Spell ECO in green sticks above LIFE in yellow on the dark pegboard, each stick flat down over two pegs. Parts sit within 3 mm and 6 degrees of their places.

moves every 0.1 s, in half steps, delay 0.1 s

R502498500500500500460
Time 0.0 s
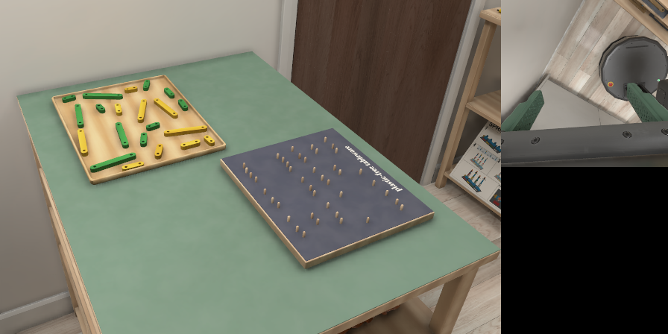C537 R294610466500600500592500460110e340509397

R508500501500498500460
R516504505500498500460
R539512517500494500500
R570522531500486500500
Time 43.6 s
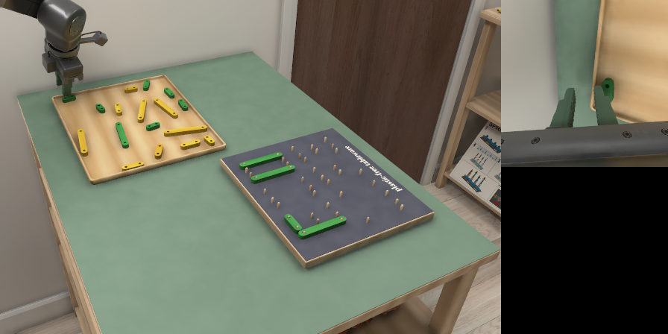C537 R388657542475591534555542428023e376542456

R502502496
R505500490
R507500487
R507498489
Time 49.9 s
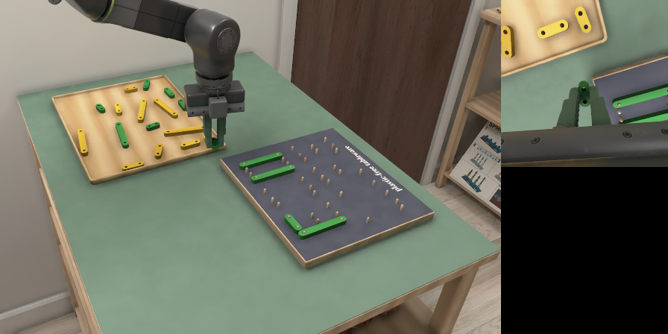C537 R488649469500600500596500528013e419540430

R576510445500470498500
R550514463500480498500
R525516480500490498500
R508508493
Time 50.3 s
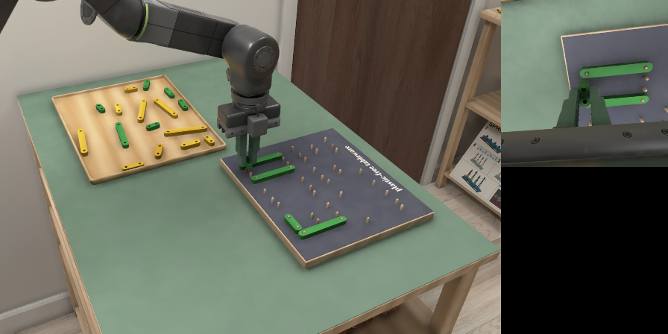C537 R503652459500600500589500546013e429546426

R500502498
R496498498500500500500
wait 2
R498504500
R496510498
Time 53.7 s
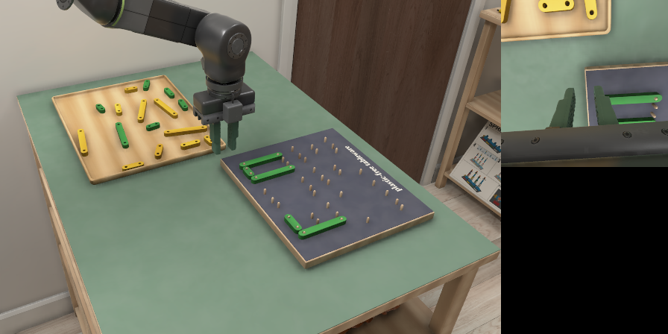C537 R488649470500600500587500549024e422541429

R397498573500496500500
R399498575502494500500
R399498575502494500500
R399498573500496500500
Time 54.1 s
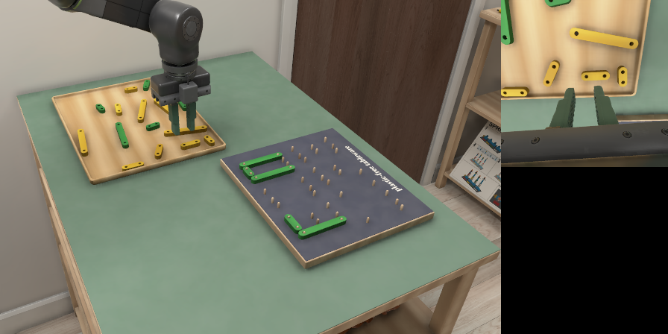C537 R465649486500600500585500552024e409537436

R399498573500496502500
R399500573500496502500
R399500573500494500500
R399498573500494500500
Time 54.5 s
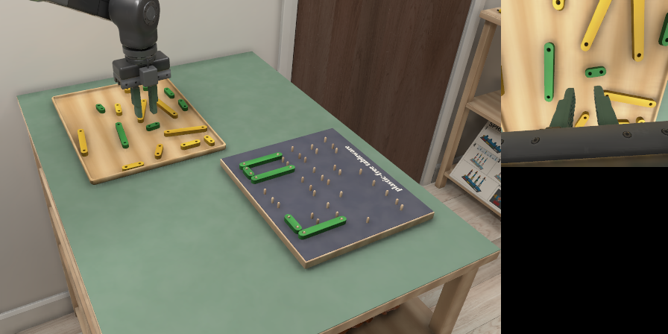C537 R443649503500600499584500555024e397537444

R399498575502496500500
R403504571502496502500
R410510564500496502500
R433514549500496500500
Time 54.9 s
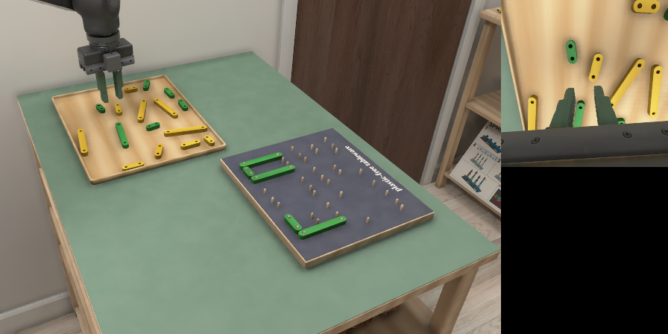C537 R421650519500600500581500558024e385539451

R460518529
R483516511
hold
R500498498
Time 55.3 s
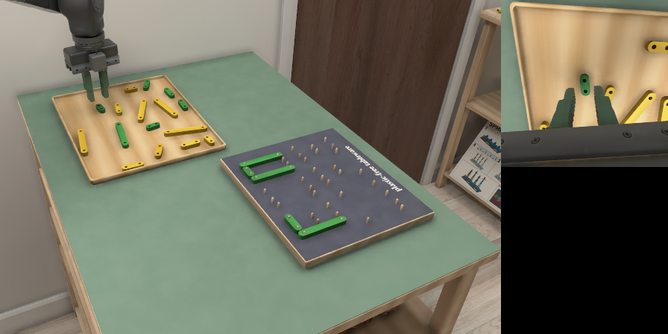C537 R414654525500600500581500559024e380543456

hold
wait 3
R502500498
hold
hold
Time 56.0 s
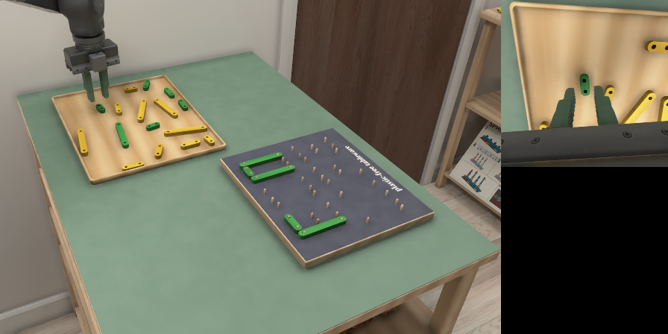C537 R414654525500600500581500559024e380543456

hold
R500514498
R500530498
R500536498
R500528498
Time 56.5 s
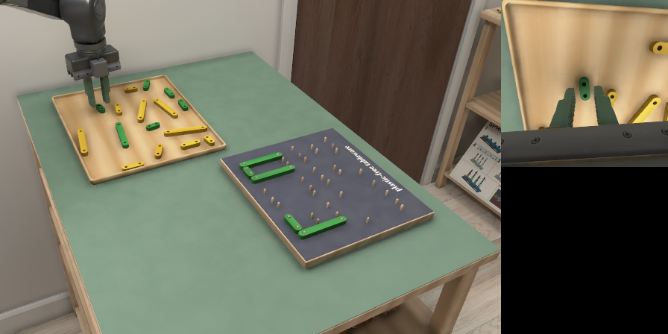C537 R414658525500600500581500559024e381545457

R500514498
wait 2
R500498498500500500476
hold
R500500498
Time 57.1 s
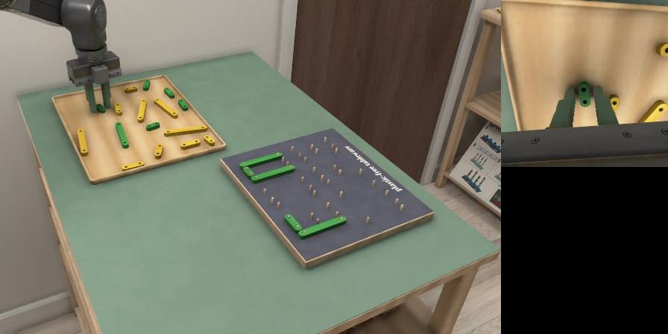C537 R414661525500600500581500559024e381547459

hold
hold
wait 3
R500478498
R502458498
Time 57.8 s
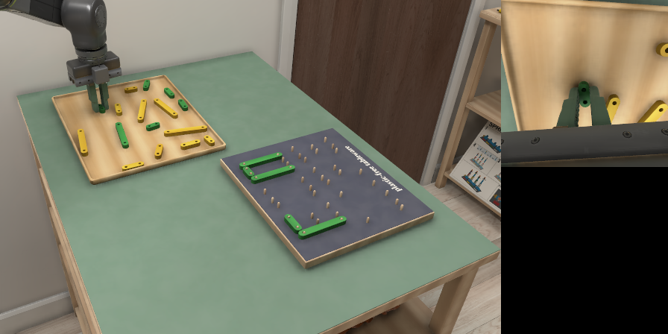C537 R414661525500600500581500559013e381547459

R508452493
R521456487
R550464473500502500500
R579472459500504500500
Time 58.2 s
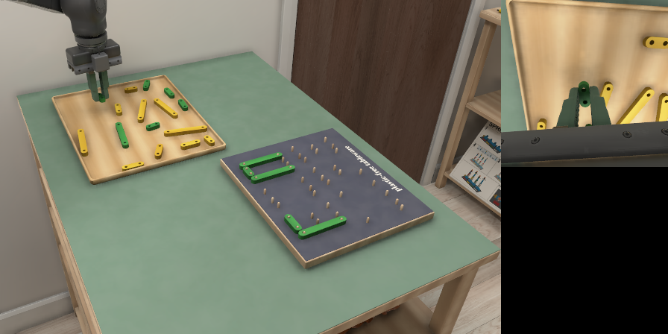C537 R416652524500600500581500559013e381542455

R597484447500504500500
R604494443500504500500
R608498441500504500500
R608498441500504500500
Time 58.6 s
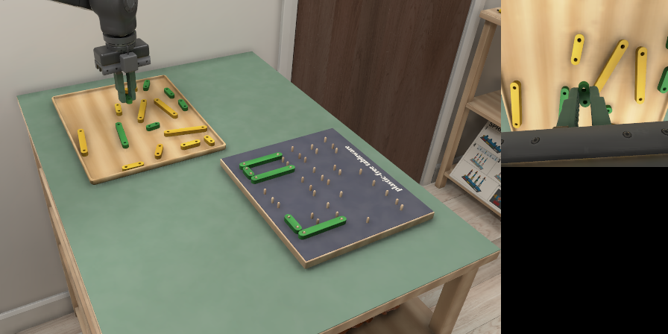C537 R436649514500600500582500557013e392540449

R606498443500504500500
R606498443500504498500
R606500441500504498500
R606498441500506500500
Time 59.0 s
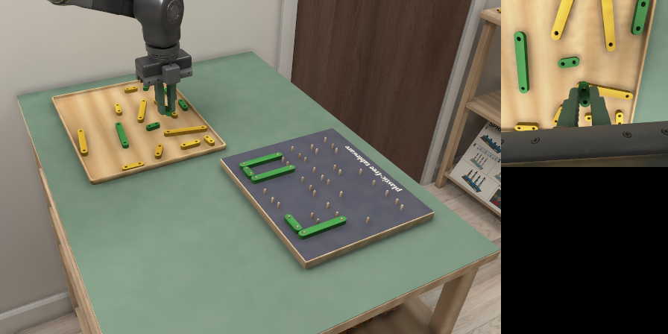C537 R460649501500600500584500554013e405542444

R606498443
R606500443500504498500
R606498443500504498500
R606498443500504498500
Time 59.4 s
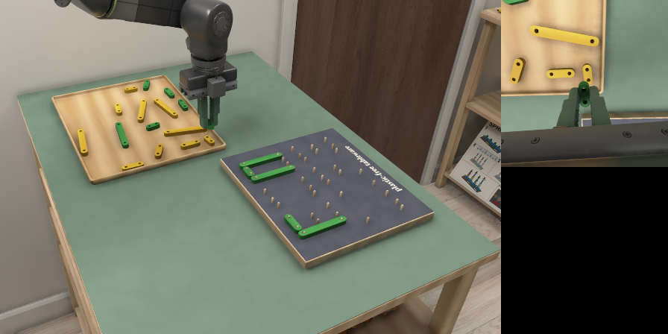C537 R484649488499600500586500551013e418547439

R606500443500504498500
R604502445500506500500
R597504447
R583508454500504498500
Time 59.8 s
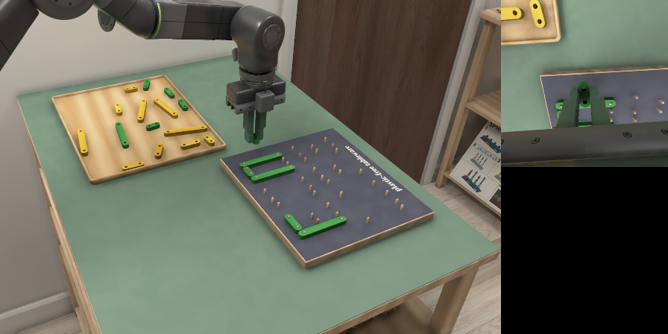C537 R508649476499600500588501548013e433557434

R554512468
R527516484
R508510493
R500502498
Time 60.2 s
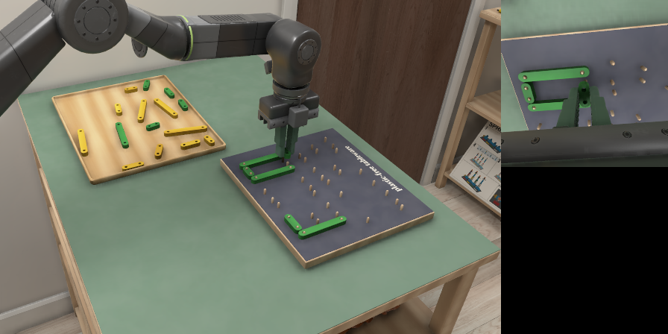C537 R522652469500600500588500547013e441566432

hold
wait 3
R496496500
R494496500
hold
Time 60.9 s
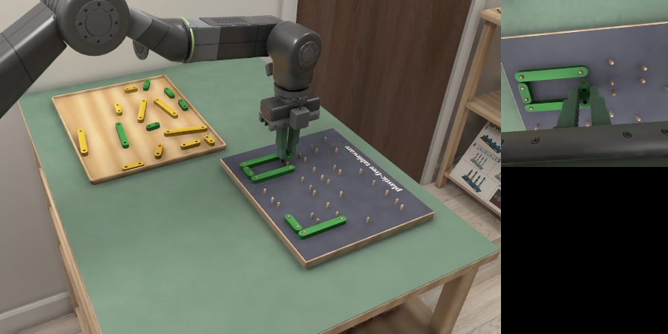C537 R522653469500600500588500547013e441567432

hold
hold
R500504498
R500510498
R500512498
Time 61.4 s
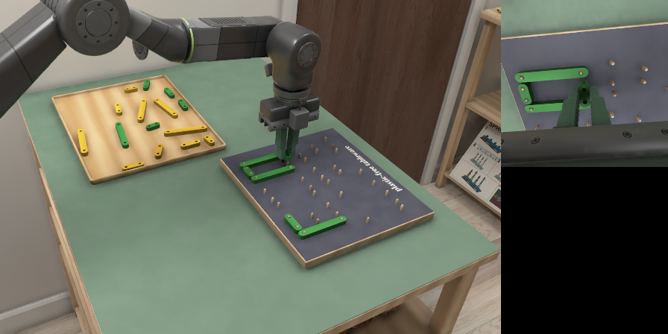C537 R522653469500600500588500547013e441567432

R498512500
R498514500
R498514498
R498508498
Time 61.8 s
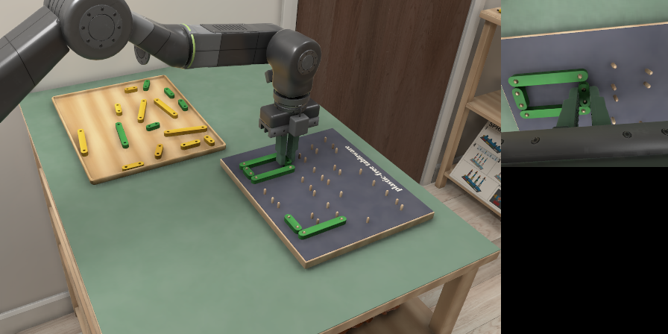C537 R522657469500600500588500547013e442568432

hold
hold
R496498500500500500511
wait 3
R498498498
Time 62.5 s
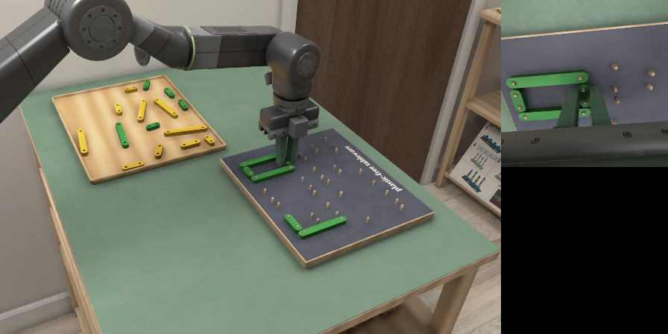C537 R522658469500600500588500547013e442569433

hold
R498488498
R498470498
R498460500
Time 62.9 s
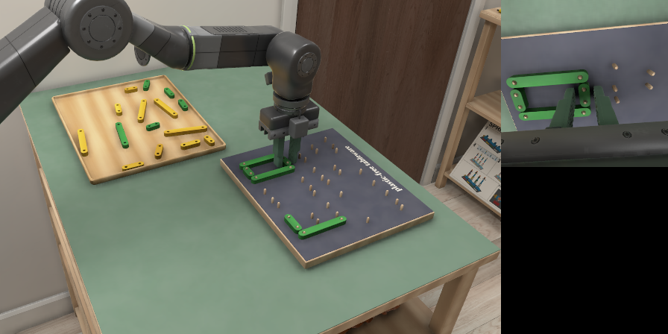C537 R522657469500600500588500547024e442569432

R498466500
R496476498
R498482498
R498486498
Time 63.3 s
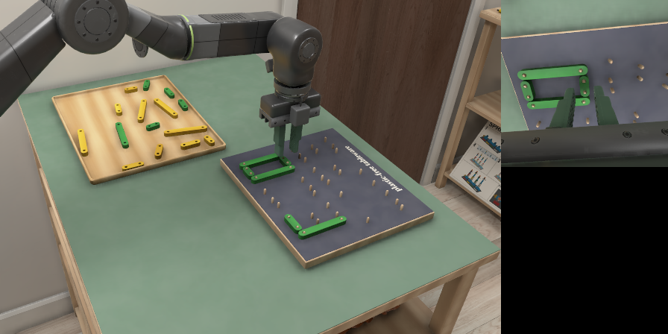C537 R522650469500600500588500547024e441566432

hold
hold
hold
B499496498
B495485494
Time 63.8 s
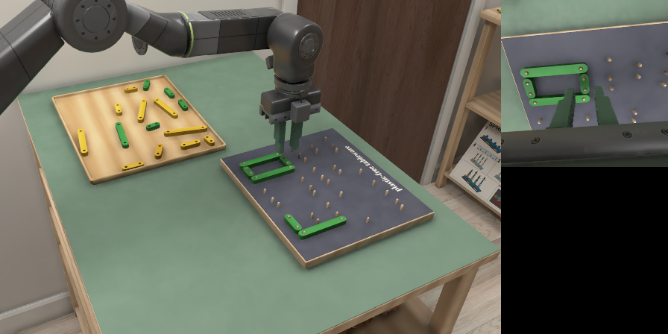C537 R522649469500600500588500547024e441565431

R500498498 B490471489
B485458484
B482451481
B482451480
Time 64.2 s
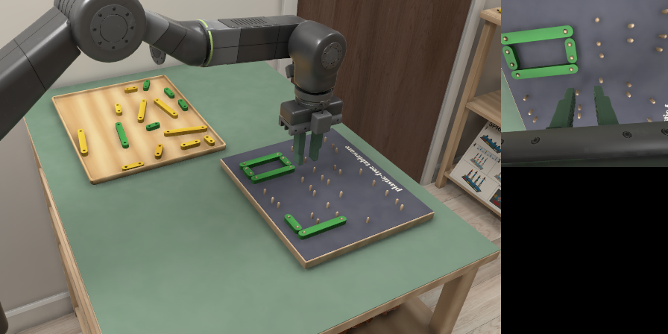C537 R534649455500600500590500544024e451565420

B485456482
B489467487
B493481493
hold
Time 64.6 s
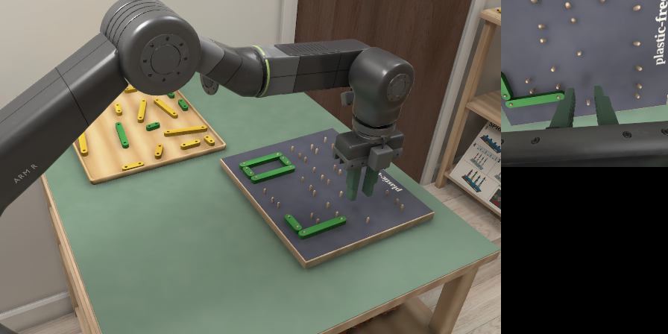C537 R554649431500600500592500539024e469565401

hold
hold
hold
hold
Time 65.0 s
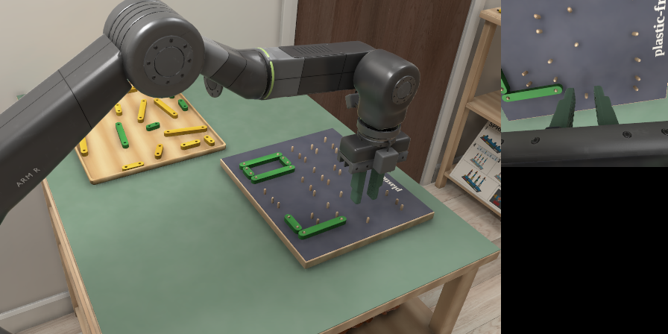C537 R555649430500600500592500539024e470565400

hold
hold
R488498503
R473498510
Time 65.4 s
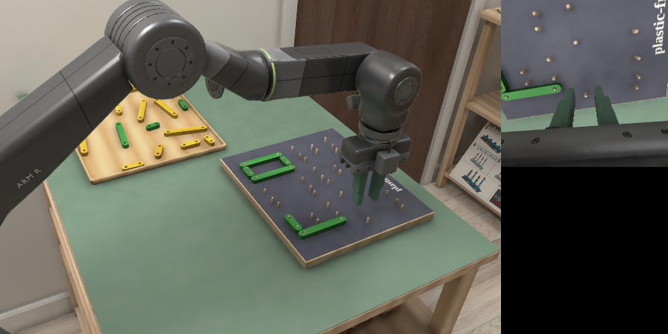C537 R555649429500600500592500539024e470565400

R441496522
R412496534
R393496543500502500500
R385498546
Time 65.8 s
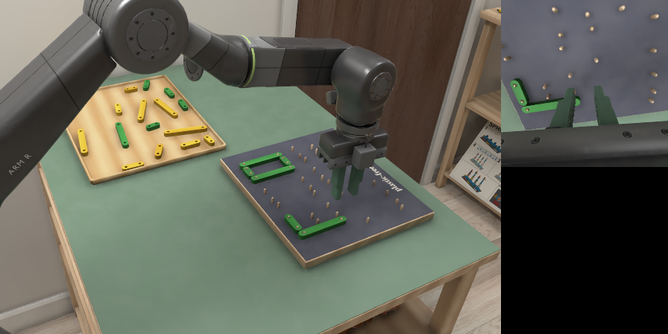C537 R543649434500600500592500539024e463556401

R383498548500502500500
R381498548
R381498548
R381498546500502500500
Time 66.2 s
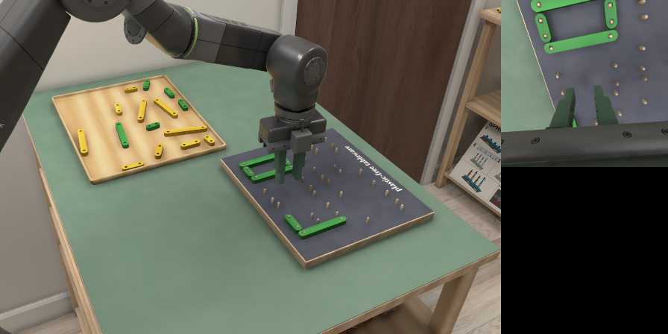C537 R518649445500600500593500537024e448543406

R381498546
R381498548
R383498548
R383498546500502502500
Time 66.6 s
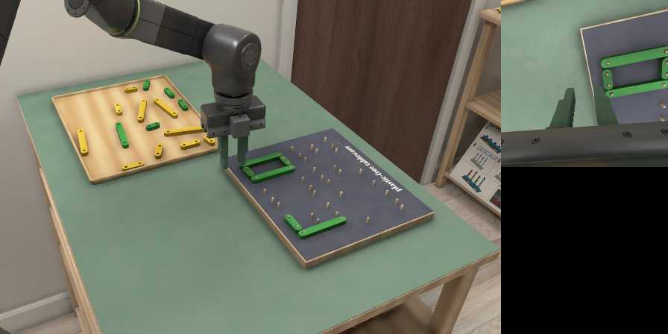C537 R492649456501600500593499536024e433535409

R381498546
R381498548
R383500548502502500500
R383500546
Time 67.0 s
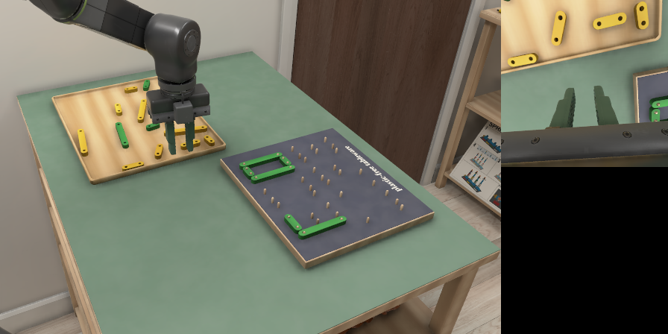C537 R466649466500600500593500536024e419530413

R383498546
R383498546500502502500
R383500548
R385502546
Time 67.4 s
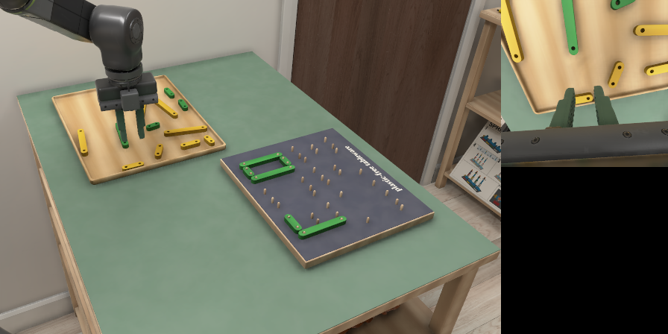C537 R440649477501600500594499534024e405529416

R393508541
R406514536
R438520524500502500500
R469520512
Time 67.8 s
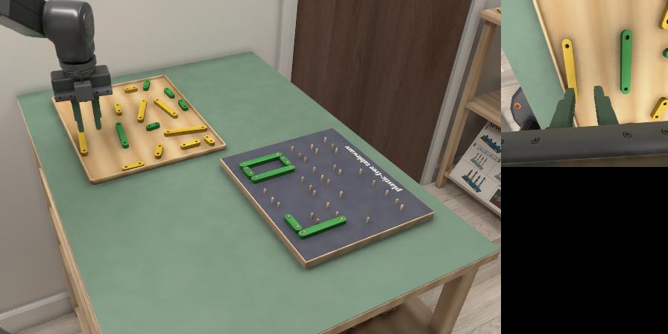C537 R416651487501600500594499534024e393531421

R490512503
hold
hold
hold
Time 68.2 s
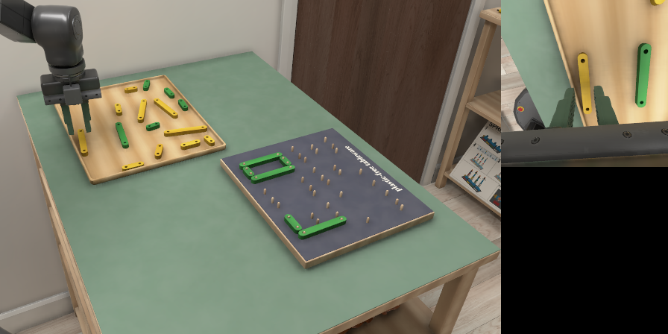C537 R412654489501600500594499533024e391533423

hold
R502498498
R504498498
hold
hold
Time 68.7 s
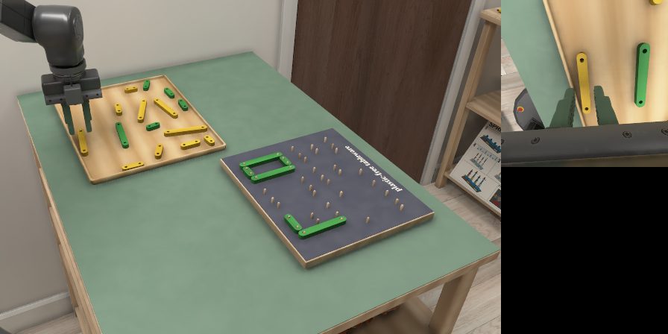C537 R412654489501600500594499533024e391532423

hold
R494502494497500512500
R485504491492500527500
R481506489487500539500
R477508490483500545500
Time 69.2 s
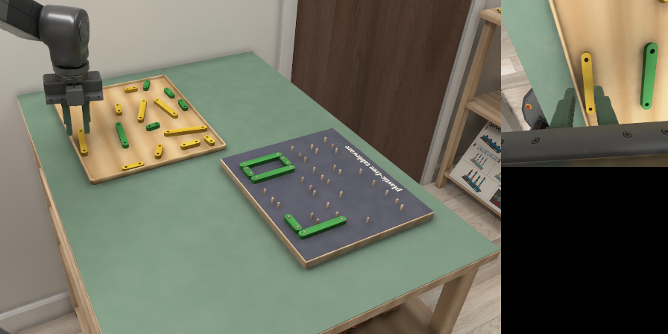C537 R411654488491600497594509533024e393534424

R479506491485500541500
R483504493490500533500
R487506493495500518500
R494510494
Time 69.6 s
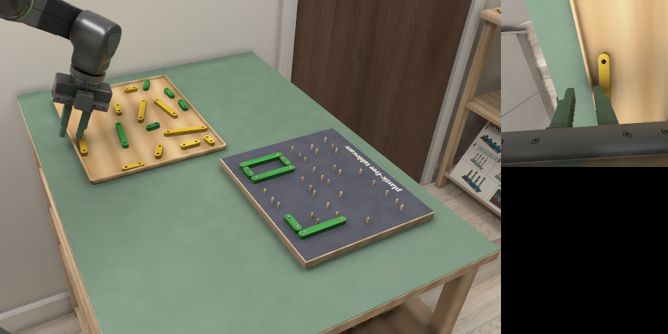C537 R406656486462592487587540530024e401540430

R498508496
R504504498
R512500501
R516500503
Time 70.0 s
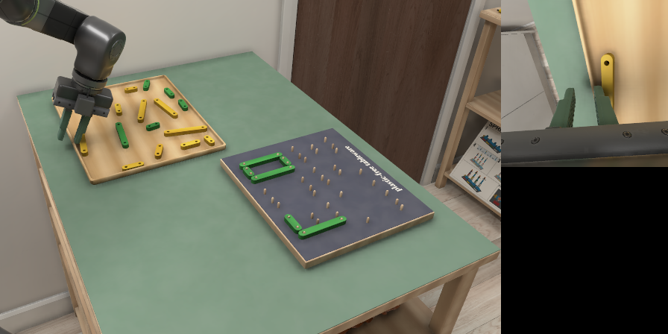C537 R406658486460591486586542530024e402541431

R512500503
R508498501
R504490500502500494500
R504482498505500484500
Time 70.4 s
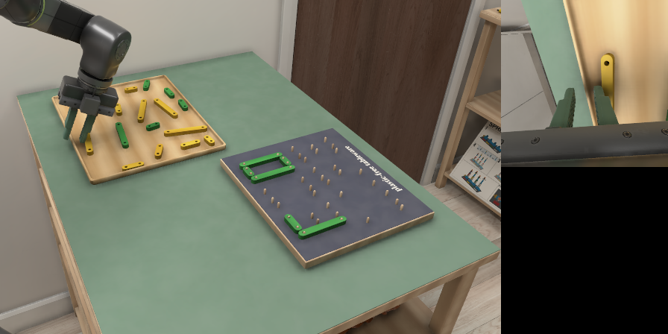C537 R408658487460591486586542530024e403542431

R512482497512500469500
R524488498515500457500
R532494500515500455500
R532498502515500459500
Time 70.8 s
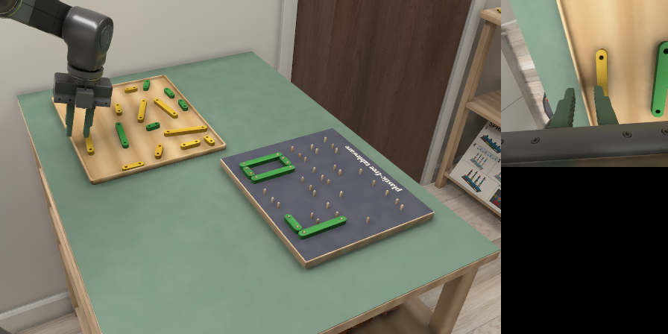C537 R411655487481598493592521532024e397536426

R520500501510500475500
hold
hold
hold
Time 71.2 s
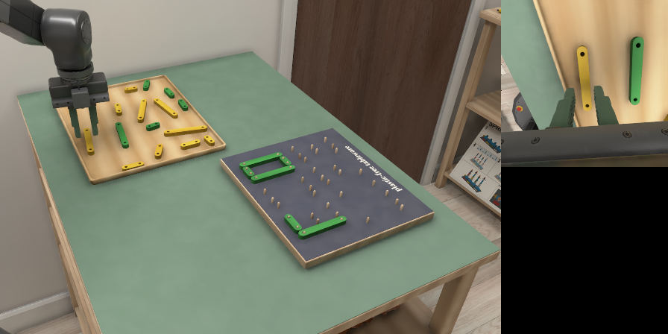C537 R416655487500600500594500533024e393533423

hold
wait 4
R500510498
R500522498
R502528498
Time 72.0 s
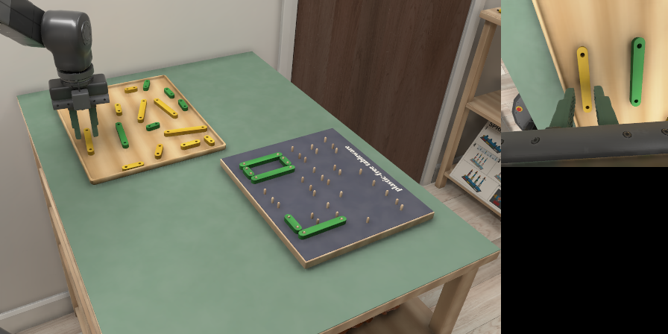C537 R416657487500600500594500533024e393533424

R502526498
R500514498
R500504498
hold
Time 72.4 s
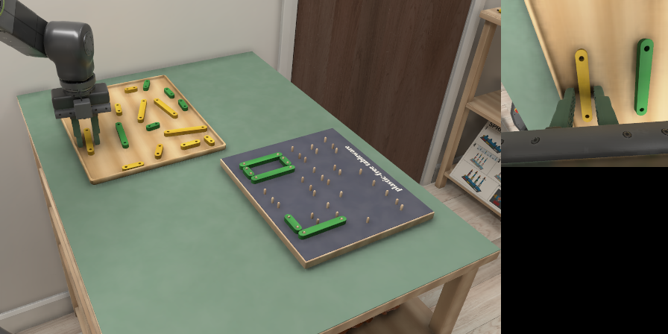C537 R416661488500600500594500533024e394536427

R500498498500500498476
R500498498
hold
hold
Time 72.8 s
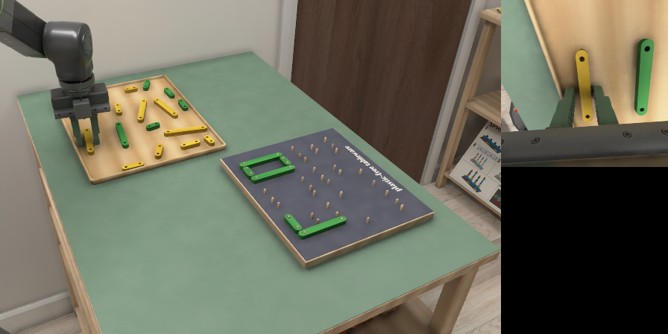C537 R416661488501600500594500533022e393536427

hold
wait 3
R500480498
R502460496
R510452493500502500500
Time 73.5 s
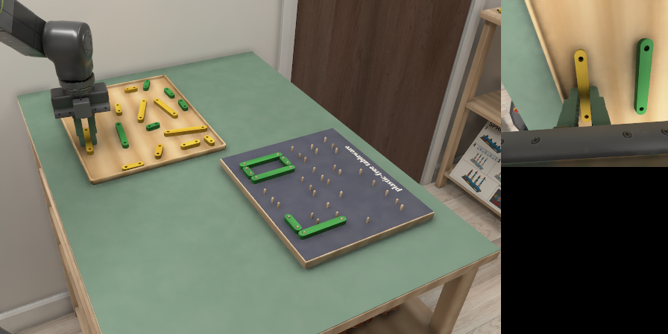C537 R416660488500600500594500533012e393535426

R525456488500506500500
R557464476500516500500
R590474464500524500500
R609484454500530502500
